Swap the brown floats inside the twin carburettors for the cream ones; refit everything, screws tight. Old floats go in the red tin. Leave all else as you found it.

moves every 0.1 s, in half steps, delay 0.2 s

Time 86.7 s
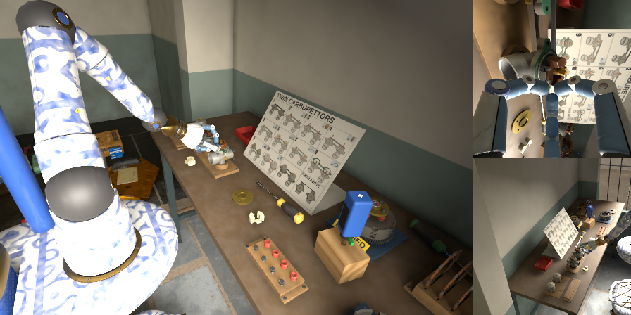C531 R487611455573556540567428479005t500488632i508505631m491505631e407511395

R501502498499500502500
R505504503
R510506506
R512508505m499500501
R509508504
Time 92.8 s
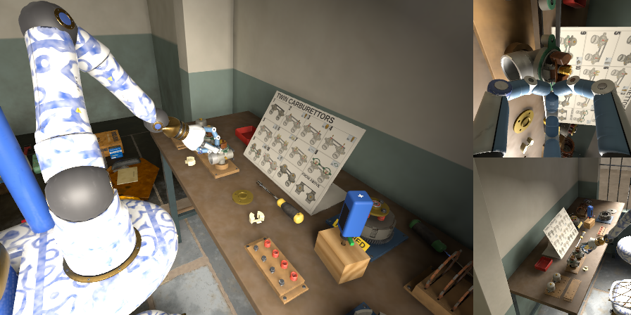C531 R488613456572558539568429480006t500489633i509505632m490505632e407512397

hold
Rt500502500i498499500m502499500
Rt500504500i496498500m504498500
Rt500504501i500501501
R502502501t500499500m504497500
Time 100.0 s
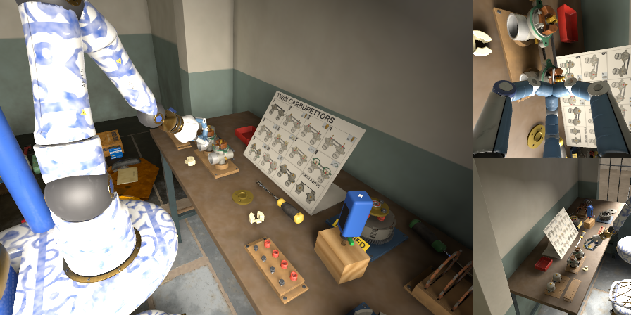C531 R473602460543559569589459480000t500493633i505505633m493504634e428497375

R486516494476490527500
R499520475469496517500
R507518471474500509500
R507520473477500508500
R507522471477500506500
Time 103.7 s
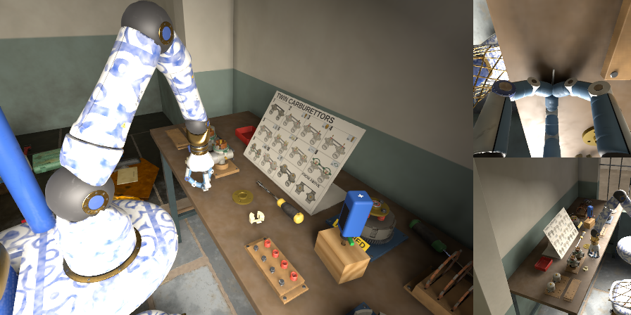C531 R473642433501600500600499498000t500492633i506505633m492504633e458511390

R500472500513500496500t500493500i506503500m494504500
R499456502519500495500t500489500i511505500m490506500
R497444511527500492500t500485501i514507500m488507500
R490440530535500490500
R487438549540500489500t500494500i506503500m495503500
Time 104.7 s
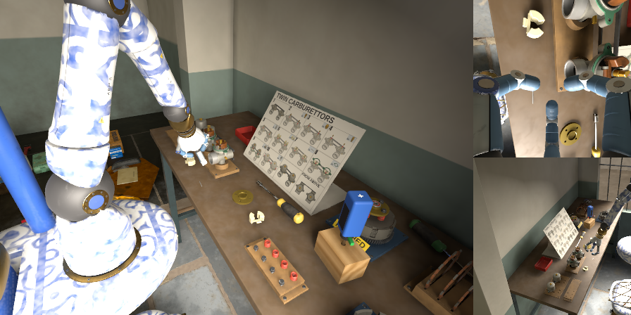C531 R469615452516583553599485494036t500474633i522513633m477513633e443497372

R483442573543502484500
R486456570529506477500
R489474563510510470500
R492492552491516467500
R493500543480520466500
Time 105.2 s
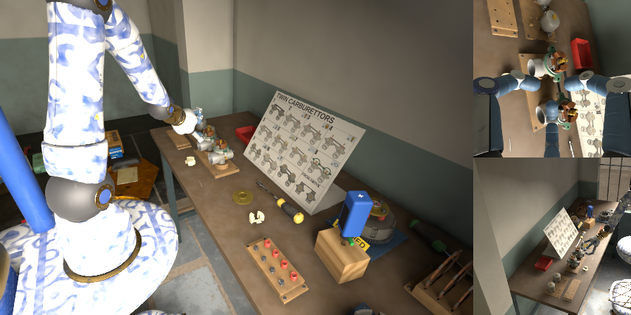C531 R466601472532560574594470484036t500474632i522513633m477513633e434498377

R491504542475522463500e422534563
R492510546474524459500e431546573
R495514541475524461500e444556574
R497516534476522465500
R504518528483514476500
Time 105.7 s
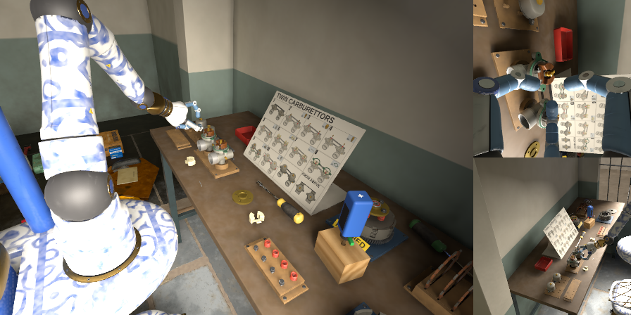C531 R466602483566556550573436477036t500474632i522513633m477513633e416508394

R511520524492506488500
R519520517
R520518513
R515512508
hold
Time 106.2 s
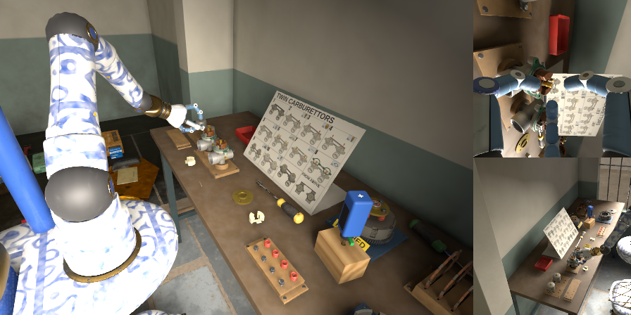C531 R469607488575552541563426478036t500474632i522513633m477513633e413517404

R500500500
hold
hold
R507506502500502500500
R516512504
R518514505
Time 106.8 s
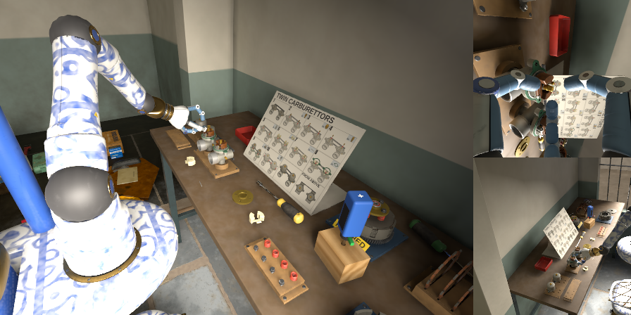C531 R471608489575551541563426477036t500474632i522513633m477513633e413518405

R515510502
R510506499
R507502494
R506500492
R506498490
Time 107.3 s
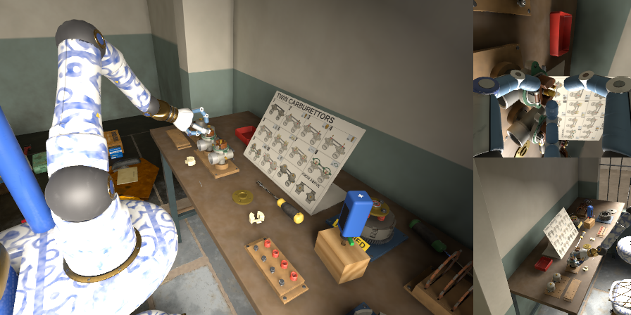C531 R474610489575551541563426477036t500474632i522513633m477513633e414520407

hold
hold
R495496497
R488492495
R485488490
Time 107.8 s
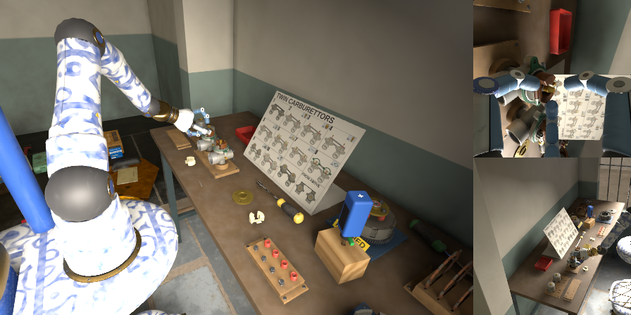C531 R474610488575551541563426477036t500474633i522513633m477513633e414519406

R484488486
R489492489
hold
hold
R503504495t500502500i499499500m502499500
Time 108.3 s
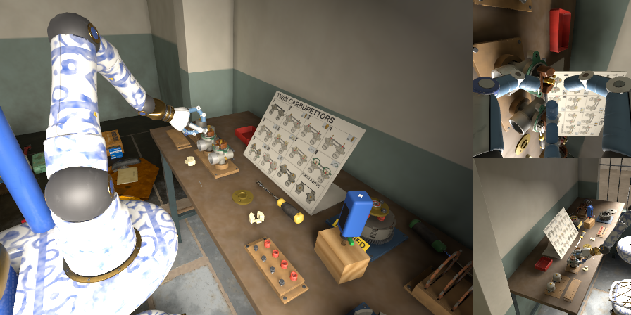C531 R471608486575551541563426477036t500474633i522513633m477513633e413517404

R503508489499500502500t500508500i494496500m507496500
R503510487497500505500t500512500i490494500m511494500
R503508489t500511500i489494500m511494500
R503508489499500502500t500508500i495497500m505497500
R503508489499500504500t500502500i495498500m504498500
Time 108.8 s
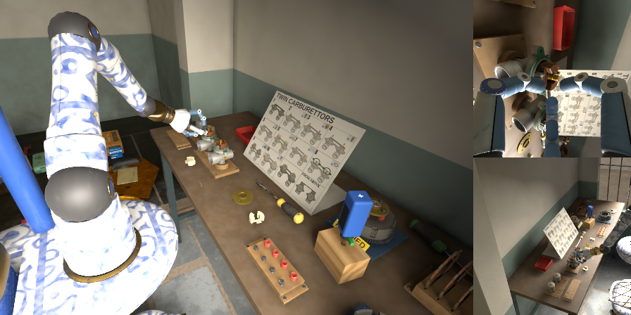C531 R472610483574553540564427478015t500485633i514508633m486508633e414516403

R503508489499502504500t500498500i499499499m501499499
R503510489497500503500t500501498i494497497m506497497
R503510489497500503500t500502500i499499500m501499500
R503508489t500503499i497498498m503498498
R502504491499500502500t500505498i494496496m506496496
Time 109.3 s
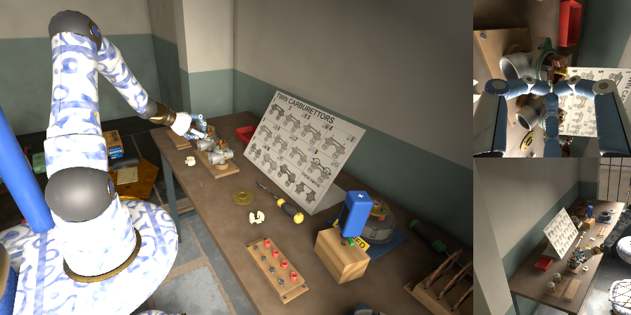C531 R473612480573557539567428479005t500488632i508505631m492505632e415515403

R501502498t500500501i501501501m499501501
R505504503
R510508506
R512508505
R510506506
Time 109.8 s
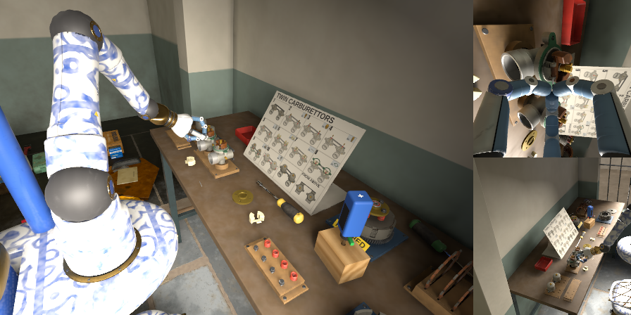C531 R474614480572558539567429480005t500489633i509505632m491505632e416516404

R505504503
hold
hold
Rt500503500i501500501m502498500
Rt500505500m504497500
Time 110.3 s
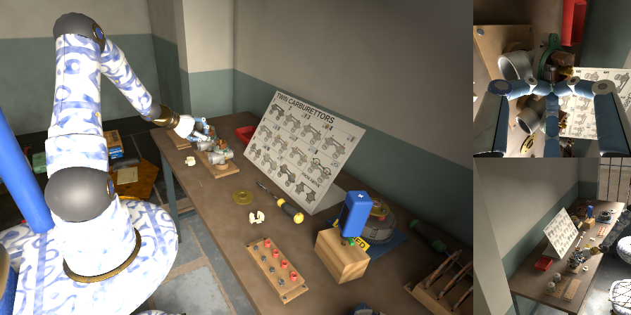C531 R475615480572557539567429480005t500489633i509506632m491505633e416516404

Rt500505500m504497500
Rt500500499i500499500m501500499
Rt500507493i490494492m510494490
Rt500515487i481489483m519489480
Rt500520482i477486476m523486474e490504503
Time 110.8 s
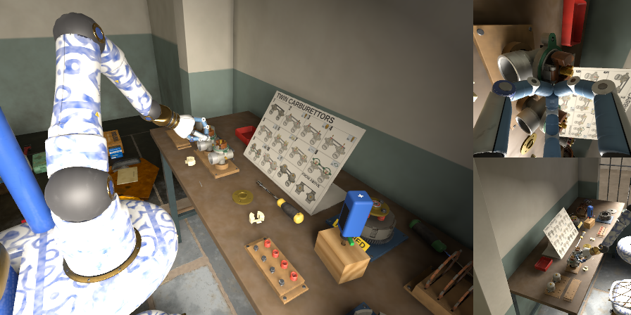C531 R475615480572557539567429480000t500492633i508505631m494504632e416517404

R499500498503500495500t500516486i481488482m521488479
R501500496506500490500t500515488i483489485m519489482
R501500496507500488500t500513490i485490488m517491485
R501500496507502488500t500511492i488492491m514492488
R501500496504500493500t500509494i491494494m511494492
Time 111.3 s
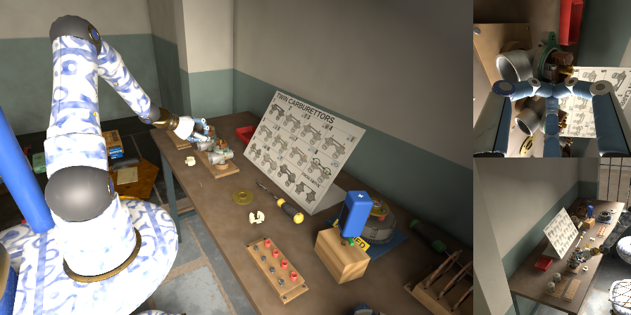C531 R476615480575552541563426477000t500493632i506505630m494503632e412518405

R502500493t500506495i494496496m508496494
R504500493t500504498i497497499m505498497
R505500495
Rt500504497
R501498498t500505496m506497496
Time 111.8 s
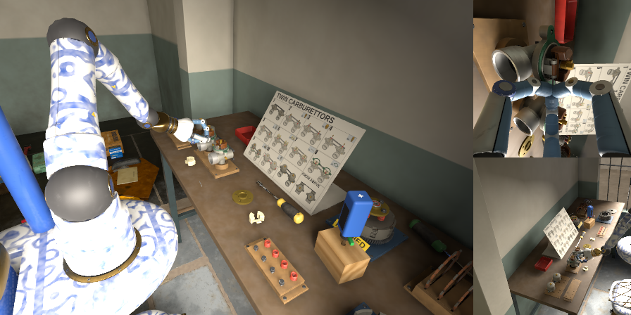C531 R476615479577548542561424476000t500493634i506504631m494503633e411519406

Rt500506496i495497497
Rt500506495i495496496m507496494
Ri494496496
Rt500503496i497498497m504498496
Rt500497498i502501500m498501499
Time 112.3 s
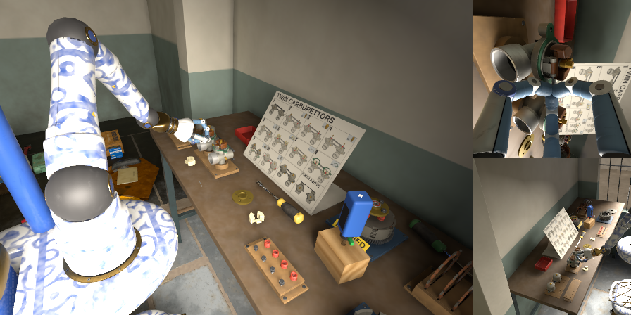C531 R476615478577549542561424476000t500493633i506504631m494503632e411519406

Rt500494499i506503501m494504500
Rt500494500i506503502
hold
hold
R501500502499500502500
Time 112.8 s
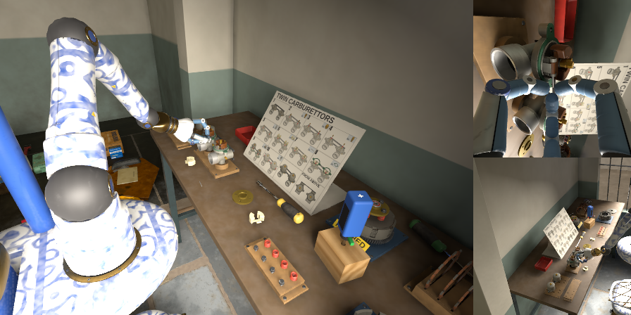C531 R476615478577549542561424476011t500486632i512507632m489507632e411519406

R501500504497500505500
R501498502497500505500
hold
R498500501
hold
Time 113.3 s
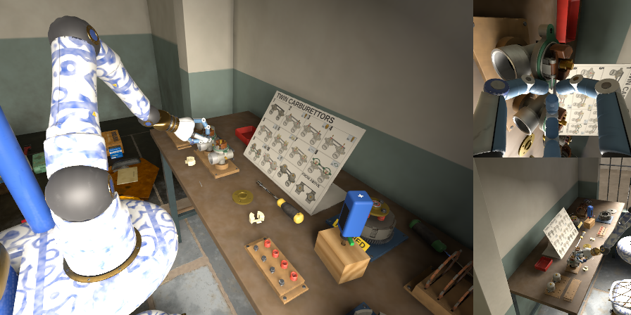C531 R476615479576551541563426477012t500486632i512507632m488507632e412518405

hold
hold
Rt500502500i499499500m501499500
Rt500505500i496497500m504498500
Rt500505500
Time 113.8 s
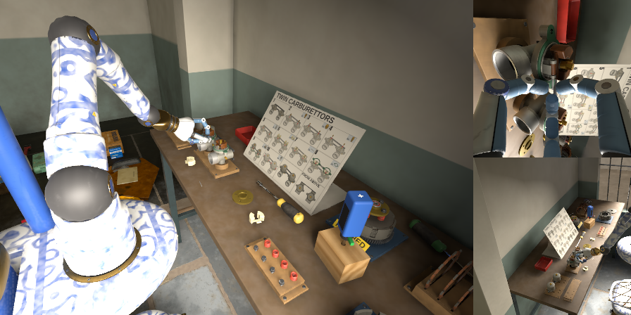C531 R476615479576551541563426477012t500486632i512507632m488507632e412518405

Rt500505500i496498500m504498500
Rt500505500i496498500m504498500
Rt500505500i496498500m504497500
Rt500502499i497499498m502498498
R503498495t500503497i495497496m505497496
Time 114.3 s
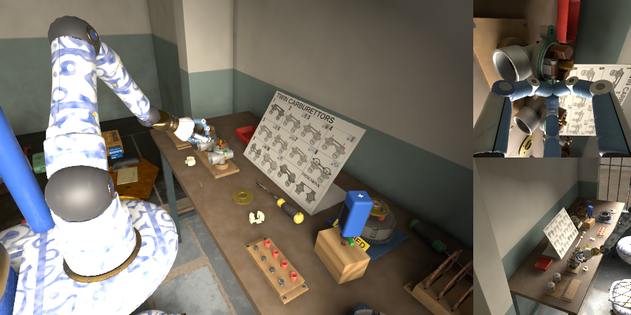C531 R476615479576551541563426477000t500493633i507504633m493505633e412518405

R504498491t500505496i494496495m506496495
R505498488t500505497m506496496
R507500488
R504498486
R498494486
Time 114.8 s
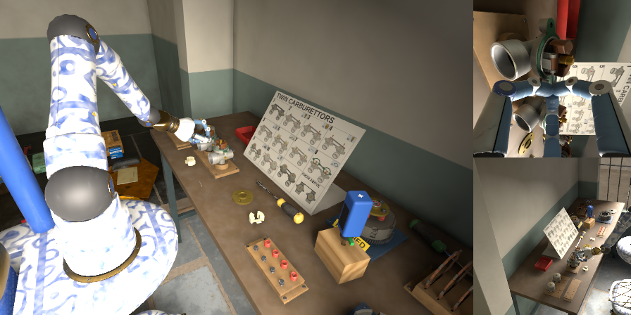C531 R477615477576551541563426477000t500493633i507504633m493504633e413517404

R492492486
R490492488
R493492491
hold
hold
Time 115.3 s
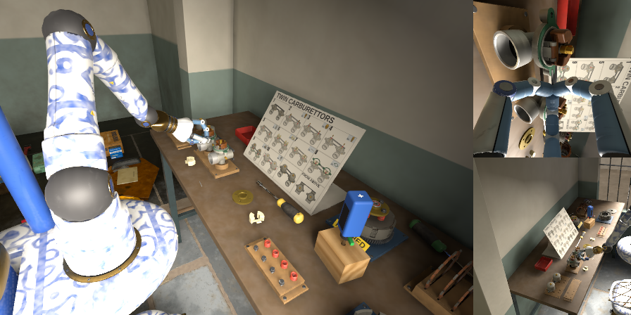C531 R476613473575551541563426477000t500493633i507504633m493504633e412515402

hold
R497494497504496507500
R492486494511490516500
R487476489517486524500
R481472484522480533500
R481470483523476539500
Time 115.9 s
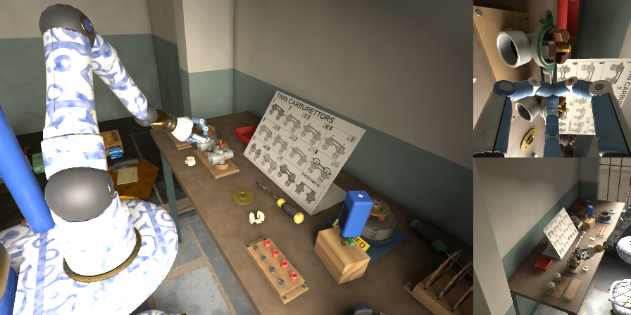C531 R474611473569555547570432476000t500493633i507504633m493504633e416509396

R483470482526476541500
R481468484528476540500
R477470486525476539500
R482488480503482534500
R489512476478490527500
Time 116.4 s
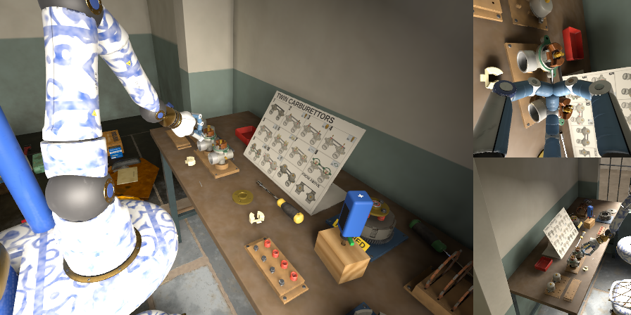C531 R468603469536559572593467481000t500493633i507504633m493504633e434498377

R494528472460496521500
R497536468449498518500
R499542465445500518500
R496546464444500516500
R496546464444500516500
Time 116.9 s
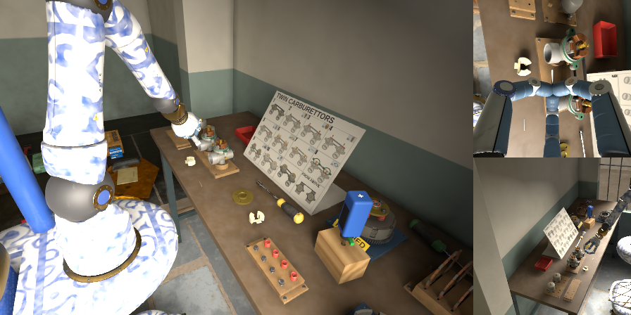C531 R465609461516583553599486493000t500493633i507504633m493504633e439498375

R499546465447500517500
R500546471450500516500
R498548478456500514500
R498552484473500508500
R499556490
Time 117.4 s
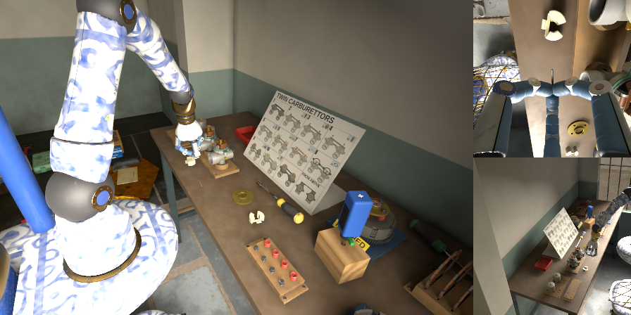C531 R464623451502600508600498497000t500493633i507504633m493504633e445506390

R500556494
R499554498
R500542500
R500528500
R499520498
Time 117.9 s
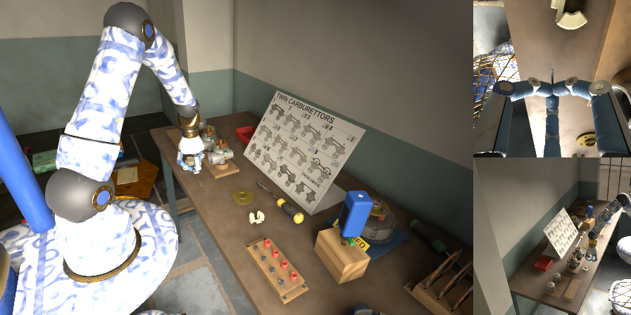C531 R464638449500600499600500497000t500493633i507504633m493504633e448513399

R500516500
R500508500
hold
hold
Rt500502499i497498498m503498498
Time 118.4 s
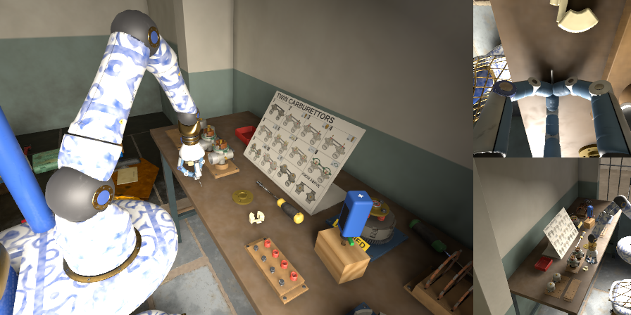C531 R464642449500600500600500497000t500493633i507504633m493505633e448515401

Rt500500499i500499500m500499500
R500500500t500494500i504502500m496502500
Rt500489500i510506499m491505499
Rt500485500i515509499m486508499
Rt500484501m488507500
Rt500486501
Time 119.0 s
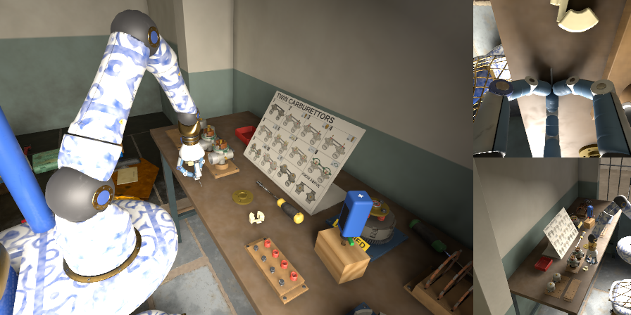C531 R464642449500600500600500497013t500486633i513507632m488507632e448515401

Rt500490501
Rt500494500
Rt500497499
Rt500499499
Rt500503500
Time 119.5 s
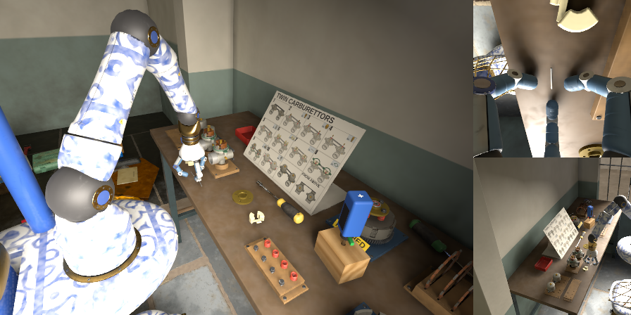C531 R464642449500600500600500497039t500469633i523513632m478513633e448515401

Rt500505501
hold
Rt500503500
Rt500501499i498499499m502499499
Rt500501500i500500501m499500500
